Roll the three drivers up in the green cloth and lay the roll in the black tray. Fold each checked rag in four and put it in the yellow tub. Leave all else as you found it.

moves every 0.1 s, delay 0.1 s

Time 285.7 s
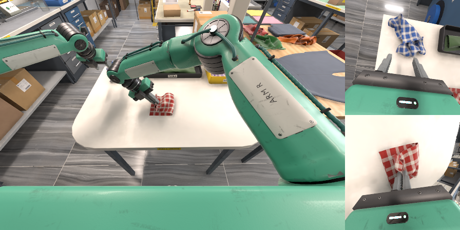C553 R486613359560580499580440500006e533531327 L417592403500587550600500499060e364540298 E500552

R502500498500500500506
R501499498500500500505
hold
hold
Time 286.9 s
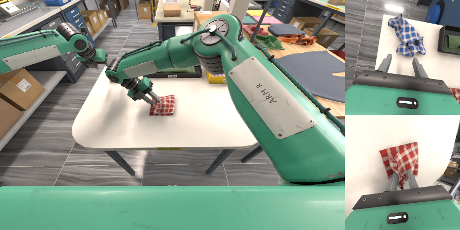C553 R484612359561580499580439500029e531532326 L417592403500587550600500499060e364540298 E500552

R489492499
R488491499
R489491499
R490490500
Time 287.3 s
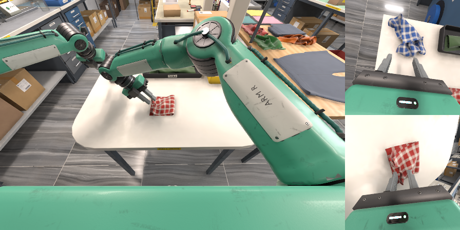C553 R479608359560580499580440500029e527532325 L417592403500587550600500499060e364540298 E500552

R493489499
R496489499500500501503
R499488499500499502500
R501486499499497504504e505490500
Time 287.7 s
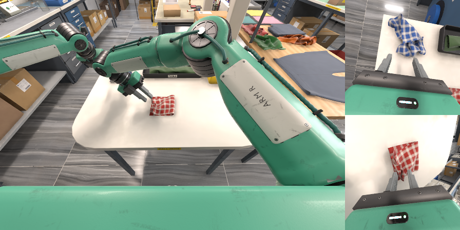C553 R476604359559580499580441500032e526531324 L417592403500587550600500499060e364540298 E500552

R503485497497495507500e512486502
R503484496496494509500
R503484497496493510500
R503485497496494509500
